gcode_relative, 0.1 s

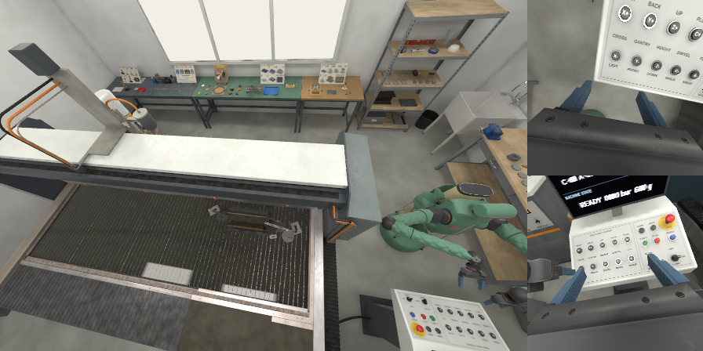R 668 -326 385, 84 1 -54, 2 -100 0, 110. L 746 -116 266, 35 1 -94, 1 -100 0, 80. Base. Camera 813 -1601 1934, -48 -16 -86, -16 98 -9

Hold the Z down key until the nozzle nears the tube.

M2
